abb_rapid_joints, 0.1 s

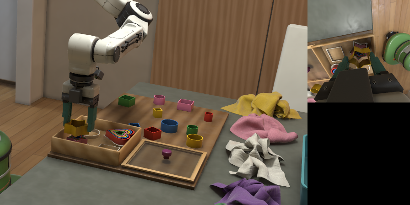R joints -15 58 97 93 -58 -86 -1, 659 -284 90, 1 0 -100, -99 -15 -1, 64. Torso joints 504. Base. Camera 1384 -1466 643, -37 87 -32, 90 42 11
MoveAbsJ [-14.9,58.4,96.7,93.5,-57.7,-86.0,-0.6], vmax, fine, tool0;
g_MoveTo 64.0;
Set_torso [504.2];
Set_base [0.0,0.0,0.0];

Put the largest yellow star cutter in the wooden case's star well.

MoveAbsJ [-14.9,58.1,96.8,93.0,-57.4,-85.8,-0.6], vmax, fine, tool0;
g_MoveTo 61.0;
Set_base [0.0,0.1,0.0];
